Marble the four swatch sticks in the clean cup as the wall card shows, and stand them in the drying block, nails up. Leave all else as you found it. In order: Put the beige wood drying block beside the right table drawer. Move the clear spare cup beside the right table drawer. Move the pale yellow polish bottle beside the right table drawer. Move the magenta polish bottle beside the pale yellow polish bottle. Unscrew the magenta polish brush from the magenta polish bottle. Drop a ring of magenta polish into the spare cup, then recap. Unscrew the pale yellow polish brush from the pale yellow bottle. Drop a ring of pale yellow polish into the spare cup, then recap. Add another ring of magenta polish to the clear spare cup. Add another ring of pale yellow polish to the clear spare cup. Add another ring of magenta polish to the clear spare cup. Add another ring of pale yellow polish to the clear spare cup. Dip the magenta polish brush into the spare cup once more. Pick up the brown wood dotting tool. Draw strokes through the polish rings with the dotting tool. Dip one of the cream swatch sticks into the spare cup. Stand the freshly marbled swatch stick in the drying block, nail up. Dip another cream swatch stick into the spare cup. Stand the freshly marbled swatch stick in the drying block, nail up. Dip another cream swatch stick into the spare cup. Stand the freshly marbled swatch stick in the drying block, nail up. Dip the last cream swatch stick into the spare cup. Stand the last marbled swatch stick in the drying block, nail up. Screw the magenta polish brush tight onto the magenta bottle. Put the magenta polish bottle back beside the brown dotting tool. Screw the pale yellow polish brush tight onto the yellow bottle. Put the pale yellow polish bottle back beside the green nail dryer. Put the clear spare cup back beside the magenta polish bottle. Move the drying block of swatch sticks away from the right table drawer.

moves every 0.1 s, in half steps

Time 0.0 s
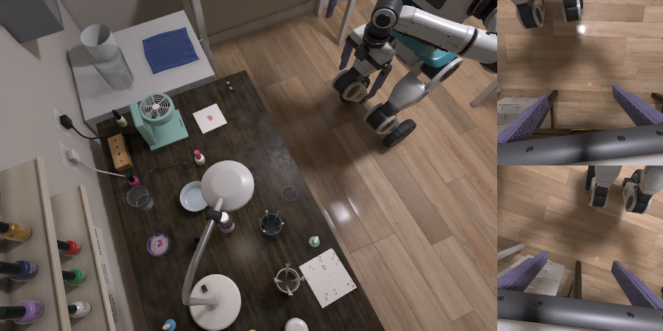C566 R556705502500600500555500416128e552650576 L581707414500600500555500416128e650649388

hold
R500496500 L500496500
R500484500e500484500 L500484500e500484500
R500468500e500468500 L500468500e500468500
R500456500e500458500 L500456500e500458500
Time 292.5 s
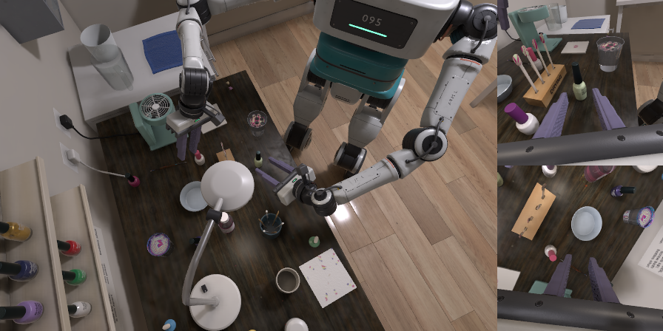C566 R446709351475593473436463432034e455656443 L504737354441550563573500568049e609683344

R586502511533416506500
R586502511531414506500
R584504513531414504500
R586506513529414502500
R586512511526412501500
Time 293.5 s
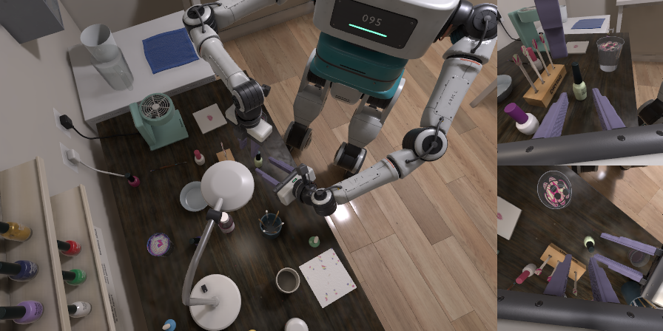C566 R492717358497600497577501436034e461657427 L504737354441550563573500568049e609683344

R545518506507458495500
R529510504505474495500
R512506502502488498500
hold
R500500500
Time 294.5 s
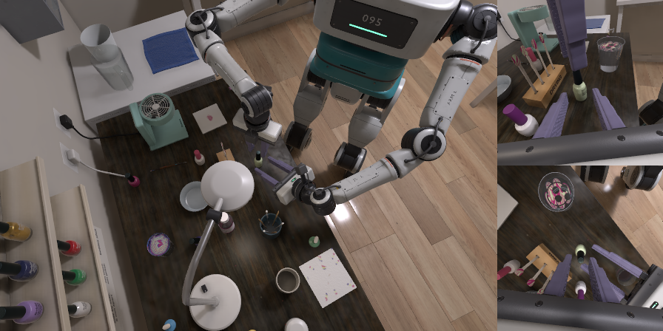C566 R500722359500600500589500455034e463658424 L503738355441550563573500568049e608683344

R500536498 L475522527
R500538498 L471524528
R500532500 L475520525
R500522500 L484514518
R502512500 L493508509
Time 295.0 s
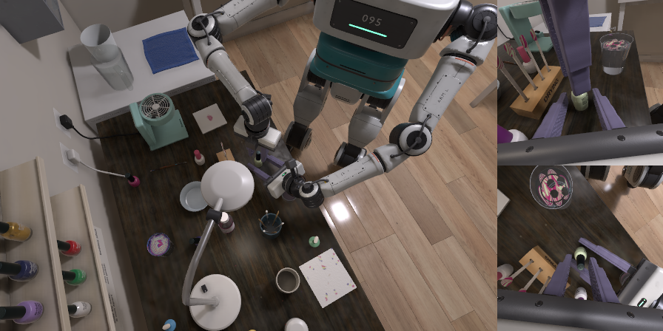C566 R500730359500600500589500455034e463662424 L497743362441550563573500568049e602685349

hold
R500500500
R500498500500500500475 L500500500500500500471
hold
R500500500
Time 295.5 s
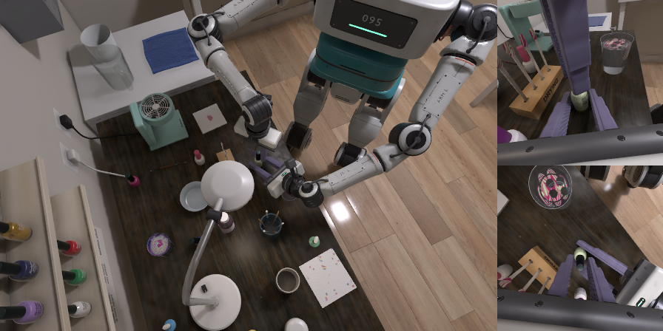C566 R500730359500600500589500455018e463662424 L497743362441550563573500568028e601686350

hold
hold
hold
R500500500500506500493
R500500500500544500500 L500500500500500500490
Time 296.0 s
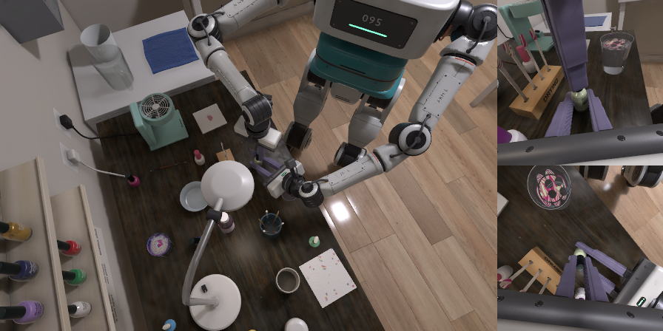C566 R500730359500600500588500453014e463662424 L497743362441550563573500568027e601686350

R500500500500586500500
R500500500500606500500
R500500500500610500500
R500500500500610500500
R500502500500608500500
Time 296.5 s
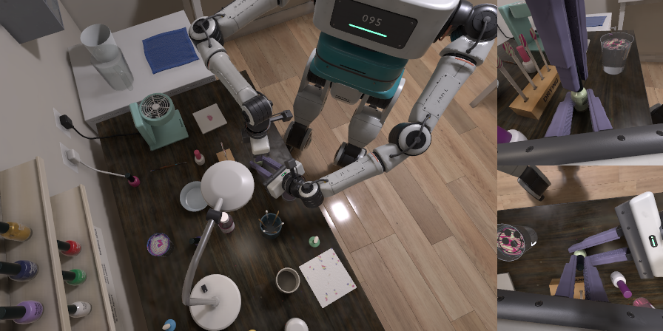C566 R500730359500600500506500400014e464665424 L497743361441550563573500568027e601686350

R500502500500608500500
R500502500500610500500
R500502500500610500500
R500500498500610500500
R500500498500610500500
